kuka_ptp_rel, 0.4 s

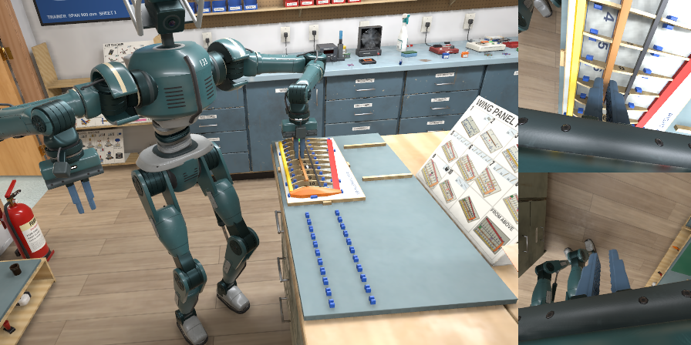R joints 68 92 -56 114 -84 100 32, 340 -442 195, 1 0 -100, -16 -99 -1, 14. L joints 79 60 -88 123 -99 85 23, 376 227 78, 2 -2 -100, 64 77 0, 7. Torso joints 422. Base. Camera 1118 -589 637, -66 56 -49, 67 74 -6

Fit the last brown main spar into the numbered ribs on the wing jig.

L: PTP_REL {A1 -1.02, A2 -0.57, A3 -0.76, A4 -0.55, A5 -1.48, A6 -0.59, A7 0.11}
L: GRIP(0.0)
